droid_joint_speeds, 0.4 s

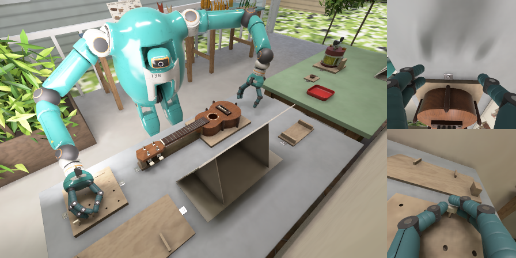R joints 14 63 -19 83 12 -4 122, 577 -503 41, 94 5 -33, 17 -93 34, 6, tips 0 -14 145, 12 3 145, -12 15 147. L joints 63 84 -69 101 -75 62 28, 427 344 57, 1 -28 -96, 100 5 -1, 89, tips 0 54 145, 12 -53 147, -12 -53 147. Torso joints 479. Base. Camera 995 -347 646, -63 38 -68, 54 84 -3

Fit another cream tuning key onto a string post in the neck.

[-0.01, 0.04, 0.00, 0.04, 0.02, -0.02, 0.01, 1.00, 0.000, 0.000, 0.000, 0.000, -0.004, -0.001, 0.000, 0.000, 0.000, 0.00, 0.00, 0.00, 0.00, 0.00, 0.00, 0.00, 0.29, 0.000, 0.000, 0.000, 0.000, 0.000, 0.000, 0.000, 0.000, 0.000, 0.000, 0.000, 0.000, 0.000]
